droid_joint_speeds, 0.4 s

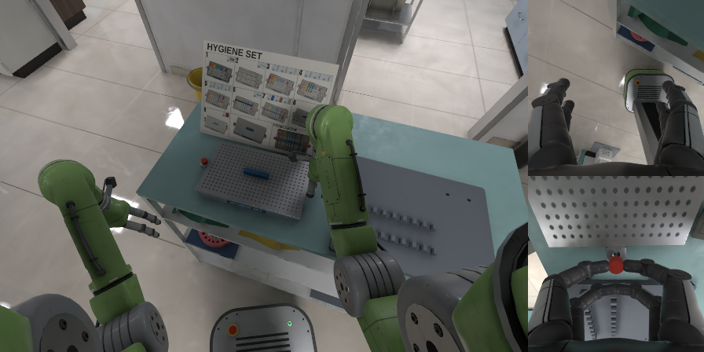R joints -3 -26 81 58 109 153 138, 449 -203 923, -4 -10 -99, 93 -37 0, 14, tips 18 -14 130, 18 16 130, -18 5 130, -18 -5 130. L joints 25 -32 69 79 67 -156 133, 381 335 903, 0 0 -100, 0 -100 0, 126, tips 18 74 147, 18 -74 147, -18 -74 147, -18 74 147. Torso joints 724. Base. Head -6 57. Camera 102 -6 1557, 54 -5 -84, -10 -100 0

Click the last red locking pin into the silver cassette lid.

[0.00, -0.01, -0.18, 0.23, 0.11, -0.12, 0.13, 1.00, 0.000, 0.000, 0.000, 0.000, 0.000, 0.000, 0.000, 0.000, 0.000, 0.000, 0.000, 0.000, 0.00, 0.00, 0.00, 0.00, 0.00, 0.00, 0.00, 0.00, 0.000, 0.000, 0.000, 0.000, 0.000, 0.000, 0.000, 0.000, 0.000, 0.000, 0.000, 0.000, 0.000, 0.000, 0.000, 0.000, 0.00, 0.00]
